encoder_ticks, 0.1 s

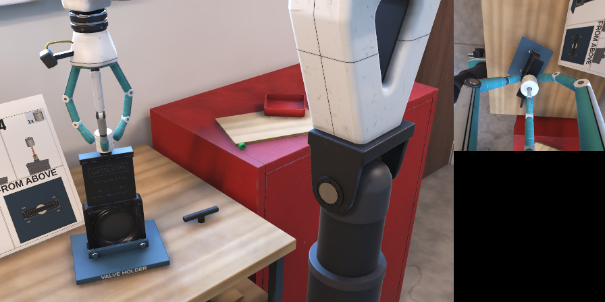R joints 79 4 -86 107 80 -95 131, 430 167 261, 0 0 -100, 87 -49 0, 39, tips 0 -26 199, 23 13 199, -22 13 199. Torso joints 504. Camera -363 602 691, 65 -61 -46, -69 -73 -1
2951,2098,1064,3261,2964,963,3536,39,0,-26,199,23,13,199,-22,13,199,504

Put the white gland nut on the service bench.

2953,2099,1062,3261,2964,966,3551,39,0,-26,199,22,13,199,-22,13,199,504
